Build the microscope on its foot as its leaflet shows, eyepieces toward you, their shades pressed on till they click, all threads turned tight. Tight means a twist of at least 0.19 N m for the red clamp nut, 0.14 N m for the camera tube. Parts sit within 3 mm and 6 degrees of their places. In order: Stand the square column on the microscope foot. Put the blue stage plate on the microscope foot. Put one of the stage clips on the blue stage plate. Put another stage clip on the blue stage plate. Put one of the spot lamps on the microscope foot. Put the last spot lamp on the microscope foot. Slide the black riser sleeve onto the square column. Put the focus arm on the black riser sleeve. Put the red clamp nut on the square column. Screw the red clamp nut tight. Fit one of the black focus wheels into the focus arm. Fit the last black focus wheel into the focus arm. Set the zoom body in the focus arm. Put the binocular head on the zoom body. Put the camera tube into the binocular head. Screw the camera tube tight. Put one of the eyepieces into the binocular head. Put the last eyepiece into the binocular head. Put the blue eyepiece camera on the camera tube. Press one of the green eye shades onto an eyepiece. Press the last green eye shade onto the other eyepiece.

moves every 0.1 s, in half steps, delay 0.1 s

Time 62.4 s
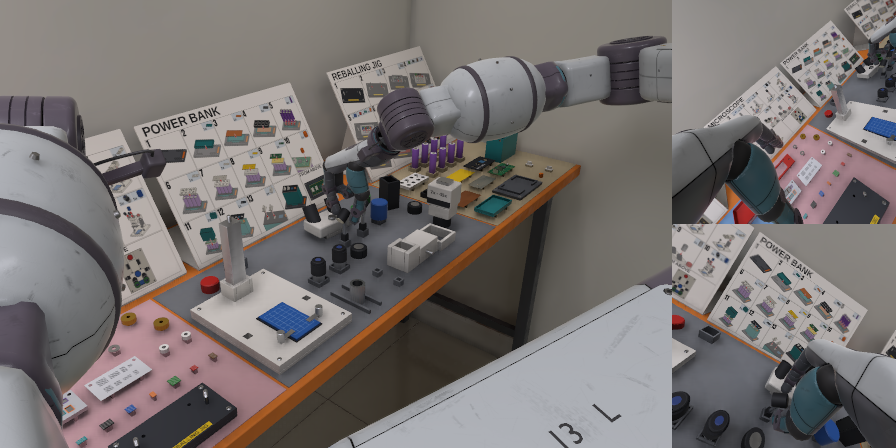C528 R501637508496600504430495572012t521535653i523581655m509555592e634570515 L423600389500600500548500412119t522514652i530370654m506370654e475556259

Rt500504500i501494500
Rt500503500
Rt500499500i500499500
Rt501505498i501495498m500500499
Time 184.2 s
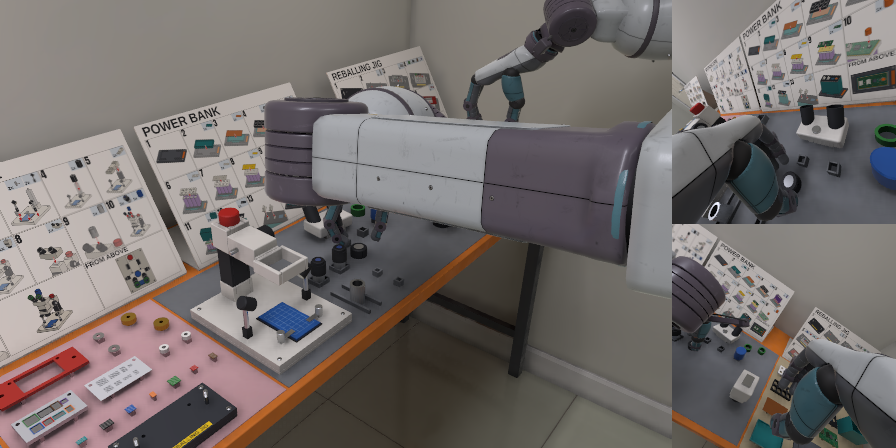C528 R577602533501600499425501566041t522527653i530589655m506589654e711549501 L507644501500600500600500506043t522474653i530411655m506411654e491562400

L500514500
L500530500
L501536502
L501528502501500502500
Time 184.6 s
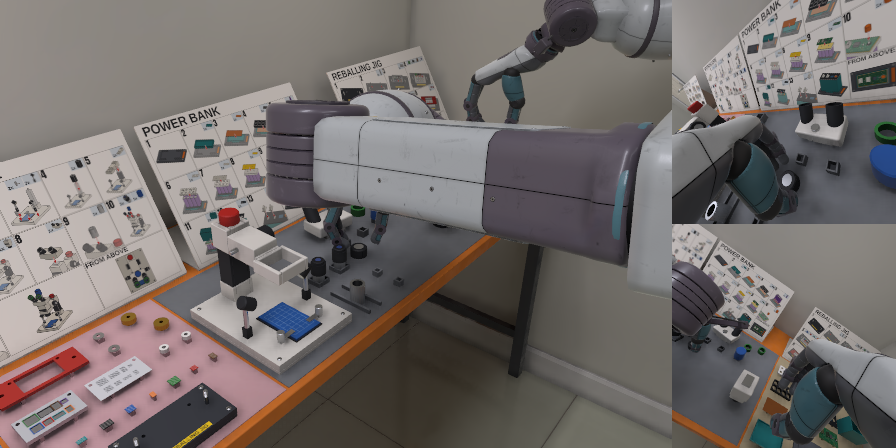C528 R577602533501600499425501566041t522527653i530589655m506589654e711549501 L507648501500600500600500506043t522474653i530411655m506411654e492565400

L498514501
hold
hold
L500500500t500498500i500502500m500502500
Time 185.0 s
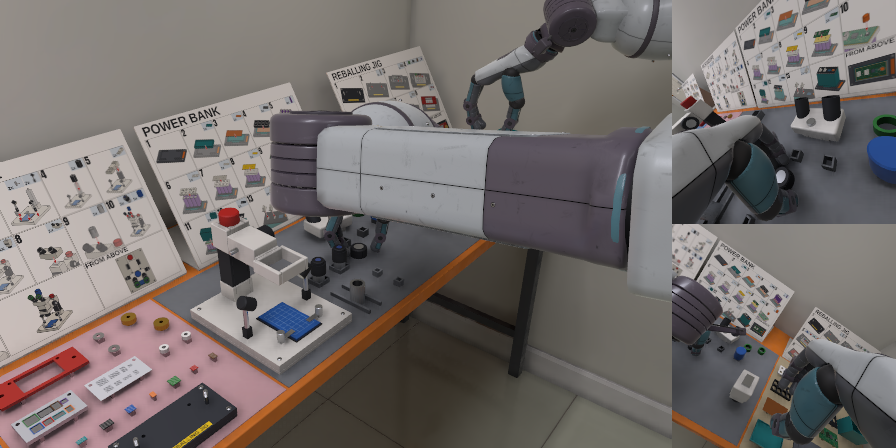C528 R577602533501600499425501566041t522527653i530589655m506589654e711549501 L507650501500600500600500506043t522474653i530411655m506411654e492566400

Lt500495500i500506500m500505500
Lt500492500i500509500m500508500
Lt500490500i500510500m500510500
Lt499490500i500506500m500505500
Lt499501500m500501500
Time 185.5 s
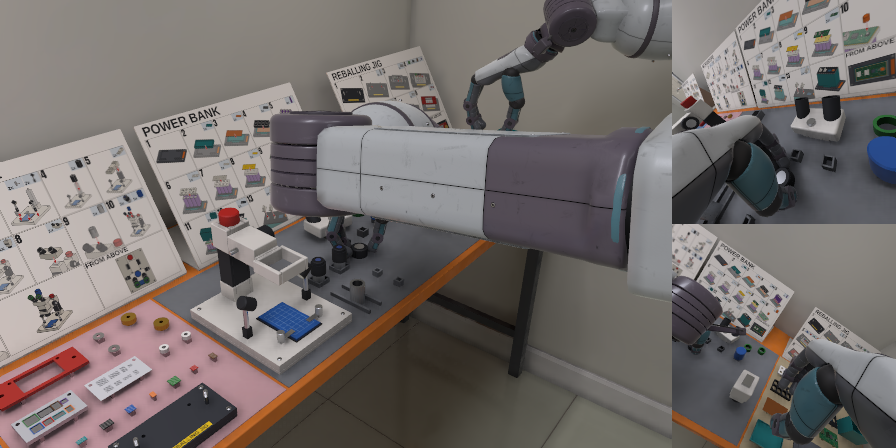C528 R577602533501600499425501566041t522527653i530589655m506589654e711549501 L507650501500600500600500506027t522467654i530420655m506419655e492566400

Lt500492497i500506498m500503498
Lt502482494i500512496m500506497
Lt502478494i500512496m500507498
Lt502483496i500510497m500505498
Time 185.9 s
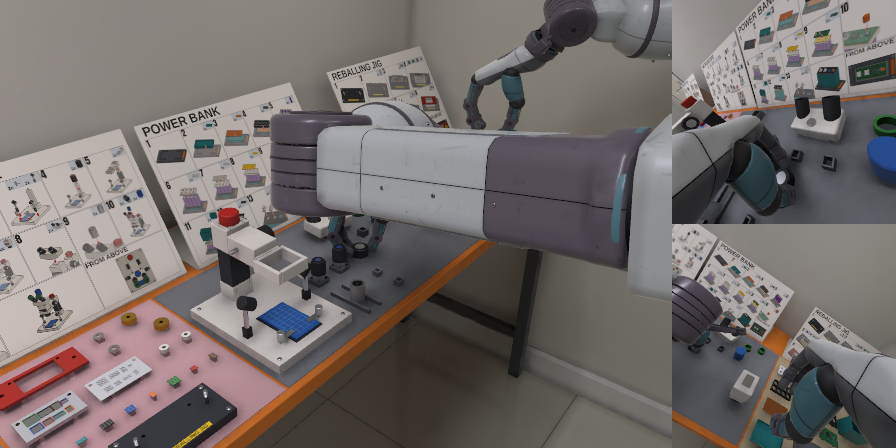C528 R577602533501600499425501566041t522527653i530589655m506589654e711549501 L507651501500600500600500506024t522465653i530422654m506419654e492566400

Li499511497m501507498
hold
hold
L500484500
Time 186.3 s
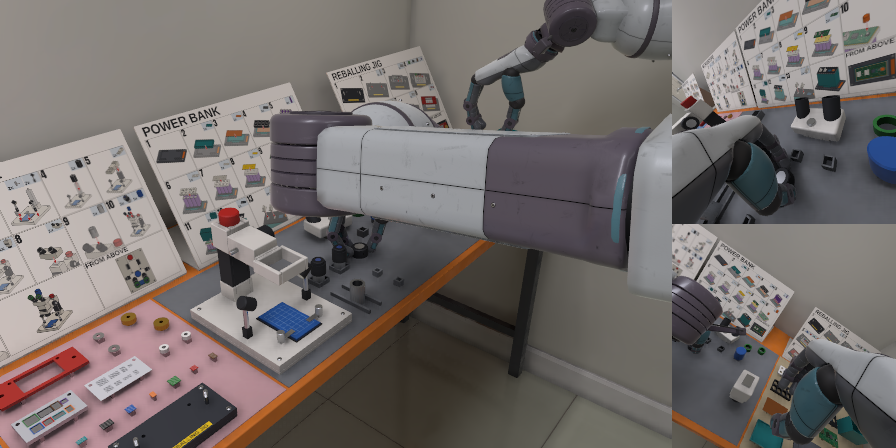C528 R577602533501600499425501566041t522527653i530589655m506589654e711549501 L507651501500600500600500506024t522465653i530422655m506419654e492566400

L500462500e493476497
L500432500e490456500
L500410500e489446498
L502392499t502482495i500512496e488442497
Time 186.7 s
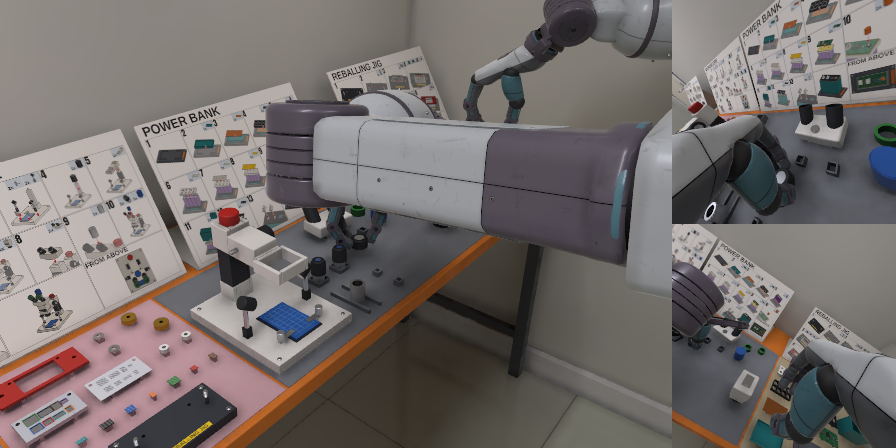C528 R577602533501600499425501566041t522527653i530589655m506589654e711549501 L507641501499600501600501506024t522465653i530422655m506419654e490559400

L501380502t502479494i500513496m500508497e489436495
L500378500t502476493i499515495m500509497e492436496
L498376501i499515495e494436495
L491382491503500498500e483440480
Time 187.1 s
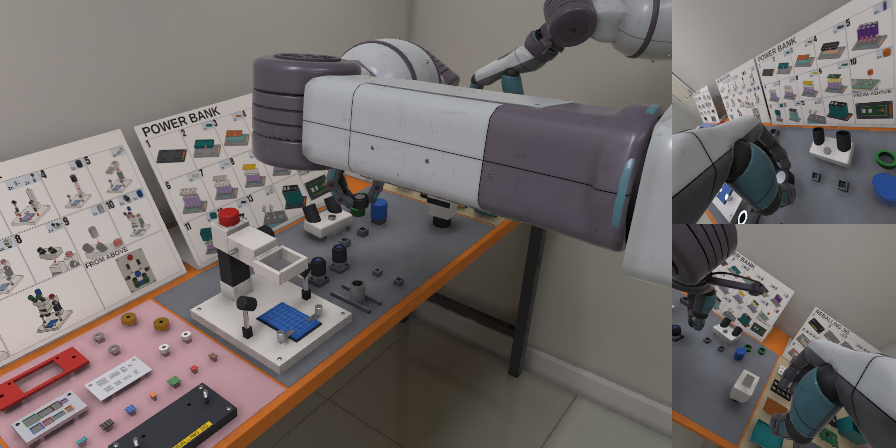C528 R577602533501600499425501566041t522527653i530589655m506589654e711549501 L507620501499600501600501506024t522465653i530422654m506420654e488549399

L480390480510502493500e467444457
L459420456523504484500e434456405
L439454435534506476500e410488358
R496498498 L429482421539506472500e406524331
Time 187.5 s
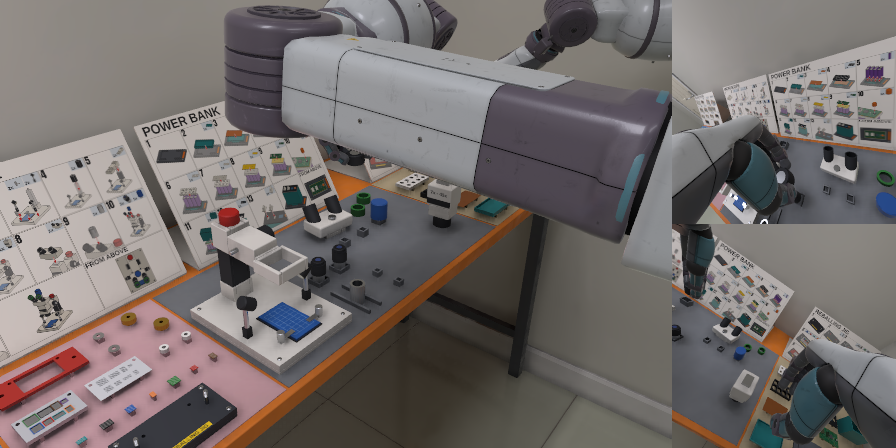C528 R578602533500600499425501566041t522527653i530589655m506589654e711550501 L504598498504600509600495505023t522465653i530422654m505420654e481538389

L427498419541508471500e417550323
L430504422543508471500e434566318
L427508422545508470500e451580311
L425508419545508470500
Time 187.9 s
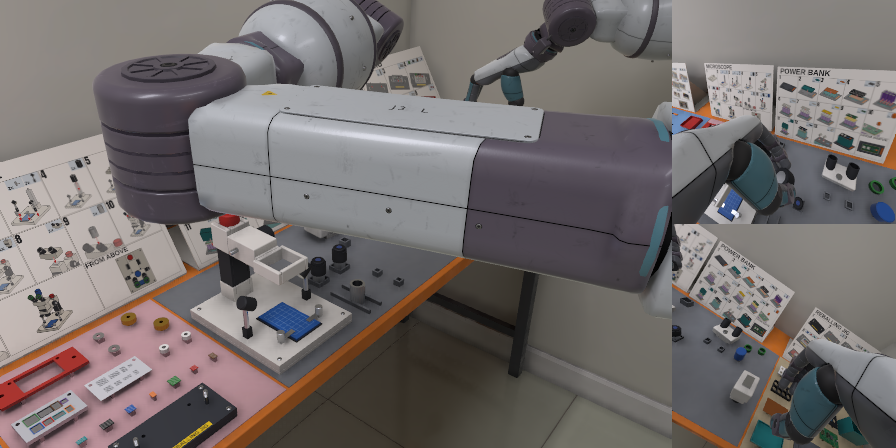C528 R577602533501600499425501566041t522527653i530589655m506589654e711549501 L488595481526588539596474493023t522465653i530422654m505420654e461549345

L420510412548508468500
L419510411550508467500e504566303
L415512408552508466500e520556311
L416512410553508464500e531546327
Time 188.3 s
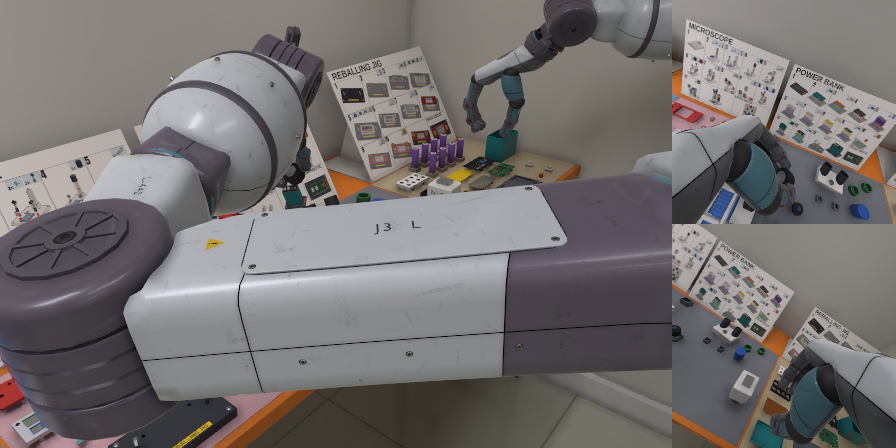C528 R577602533500600499425501566041t522527653i530589655m506589654e711549501 L473595465547564561588458477023t522465653i530422654m505420654e460562306

L422512415548508468500e535538357
L432510428545506473500e534532392
L439510438540504476500
L443522445535504477500
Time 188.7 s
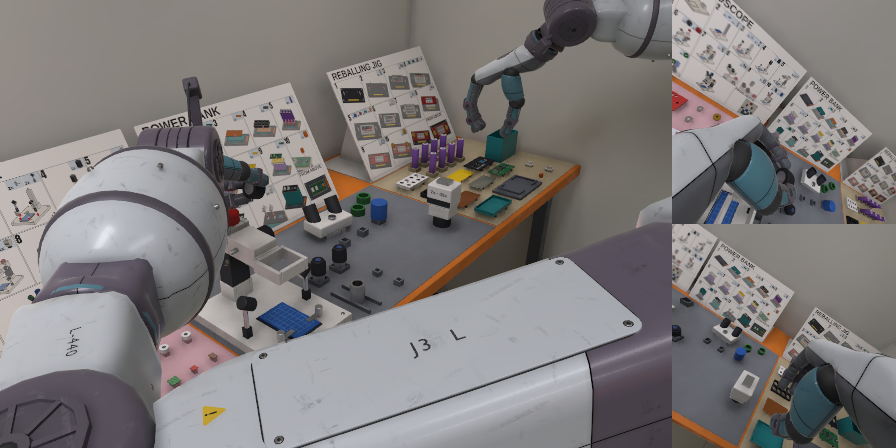C528 R577602533501600499425501566041t522527653i530589655m506589654e711549501 L458595450561531573576452457023t522465653i530422654m505420654e467569283

L448536448532504480500
L451548452530504481500e531566471
L460564462524502483500e527566486
L476586477515502490500e526570499
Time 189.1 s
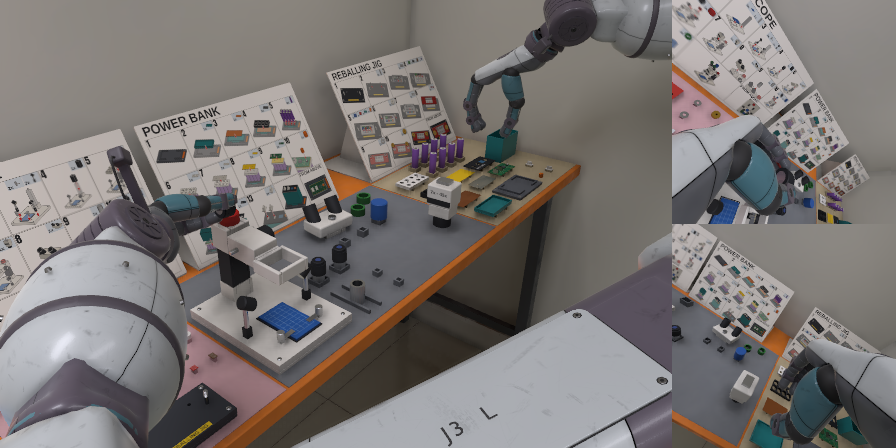C528 R577602533501600499425501566041t522527653i530589655m506589654e711549501 L449600441565509575569452446023t522465653i530422654m505420654e471578277

L494598492507500495500e524576510
L501586502
L507560510t501480494i499513496m501508497
L513530515502500499500t501485496i499510497m501507498
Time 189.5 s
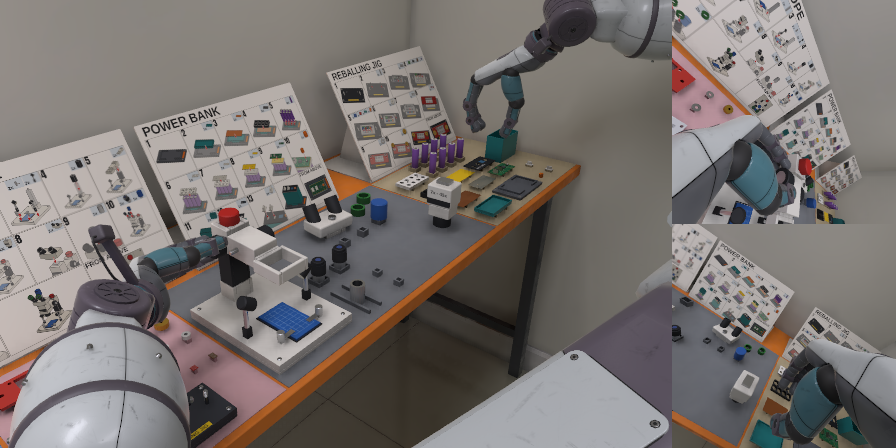C528 R577602533501600499425501566041t522527653i530589655m506589654e711549501 L446618438566501575566453442023t522465653i530422654m505420654e476593279

L512512513t501483495i499511496m501507497
Lt501484496i500510497
L501502502
hold
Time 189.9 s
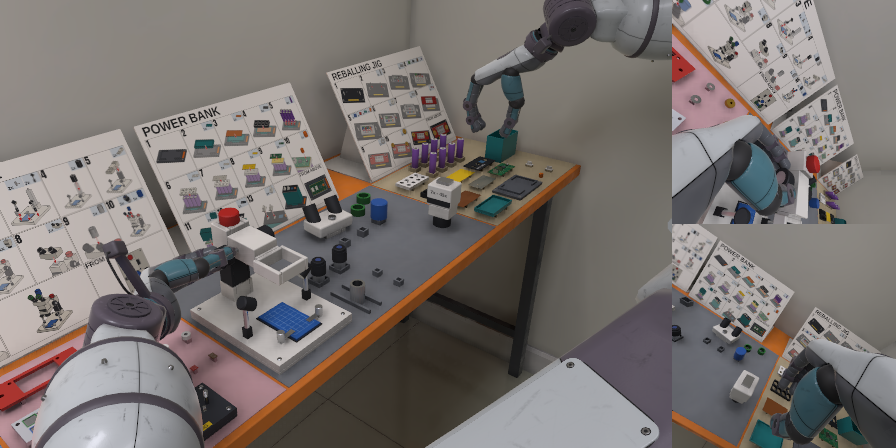C528 R577602533501600499425501566041t522527653i530589655m506589654e711549501 L448621440566500575566453442024t522465653i530422654m506420654e476595280

hold
L501500502498498501500
L503502508497494502500
L504500509
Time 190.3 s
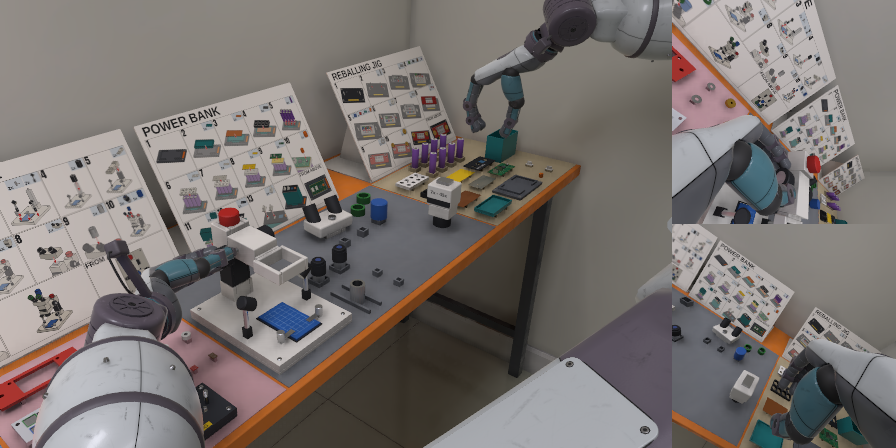C528 R577602533501600499425501566041t522527653i530589655m506589654e711549501 L448621441565501576567452443024t522465653i530422654m506420654e476594280

L505500507
L502500503500498500500
L502500503
L502500503
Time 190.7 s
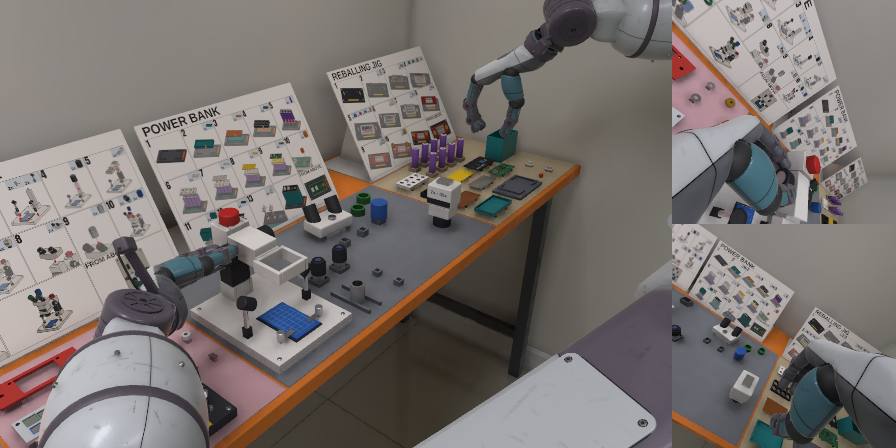C528 R577602533501600499425501566041t522527653i530589655m506589654e711549501 L449621442564502577568452445024t522465653i530422654m506420654e476593280

L506500505
L507502507
L506500508
L506500508
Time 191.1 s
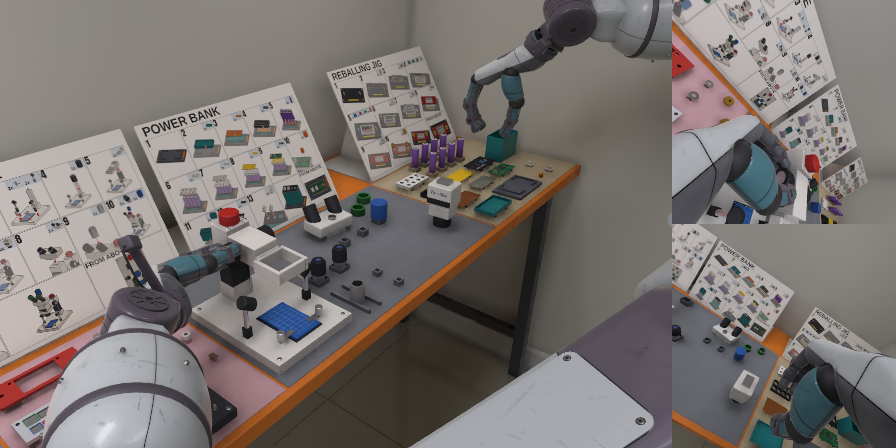C528 R577602533501600499425501566041t522527653i530589655m506589654e711549501 L450621443564502577568452445024t522465653i530422654m506420654e475593280

L507500510
L507500507
L505500507
L503500505
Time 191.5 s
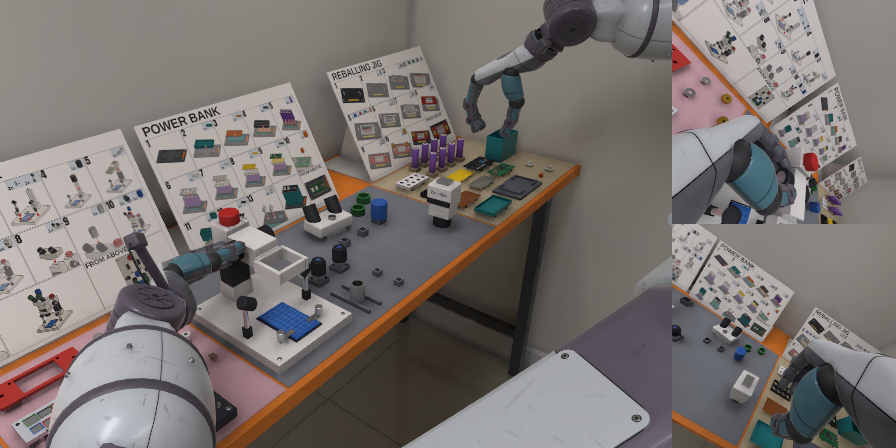C528 R577602533501600499425501566041t522527653i530589655m506589654e711549501 L451621445564502577568452445024t522465653i530422654m506420654e475593281

Lt502481495i499511497
Lt502479494i499513496m500508497
Lt502476493i499515495
Lt502475492m500509497
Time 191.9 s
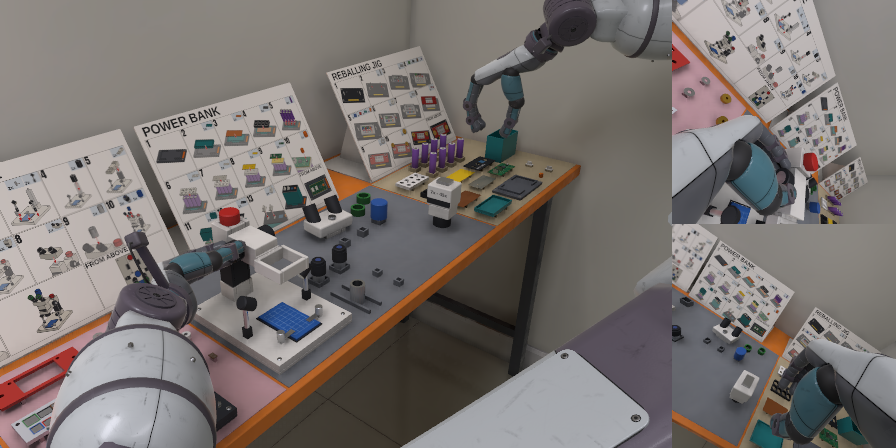C528 R577602533501600499425501566041t522527653i530589655m506589654e711549501 L451621445564502577568453445024t522465653i530422654m506420654e475593282

Lt501487497i499508498m501504499
Lt500501500i500499500m501500500
Lm500499500
Lt500501500i500499500m500499500
Li500499500m500499500
Lt500501500i500499500m500498500
Lt500504500i500495500m500495500
